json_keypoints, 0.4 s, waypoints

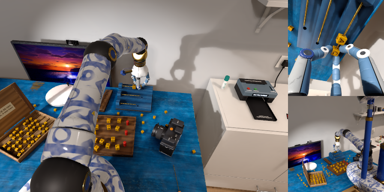R 693 -108 96, 6 -2 -100, 99 -11 6, 18, tips 0 -17 146, 15 9 147, -15 9 146. Base. Camera -78 -167 731, 73 3 -68, 7 -100 3
{"arm": {"points": [685.1, -106.2, 215.6, 673.7, -106.4, 94.7, 711.6, -110.4, 97.1], "thumb": [0.0, -16.7, 145.9], "index": [15.1, 8.6, 146.6], "middle": [-14.6, 9.1, 146.4]}, "base": [0.0, 0.0, 0.000]}

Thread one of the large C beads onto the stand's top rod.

{"arm": {"points": [685.3, -106.6, 215.6, 672.7, -106.6, 94.5, 713.0, -110.9, 97.2], "thumb": [0.0, -17.7, 145.9], "index": [16.8, 9.3, 146.8], "middle": [-16.0, 9.6, 146.5]}}
